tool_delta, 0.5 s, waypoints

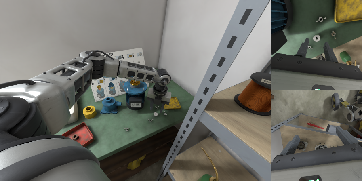R 338 474 -394, 0 100 0, -78 0 63, 110. L 117 460 405, 0 100 0, 94 0 -33, 44. Base. Head 39 39. Camera 520, 0 63 78, 100 0 0

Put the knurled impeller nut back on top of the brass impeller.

R500500500 L501499545500500500500 B500500500
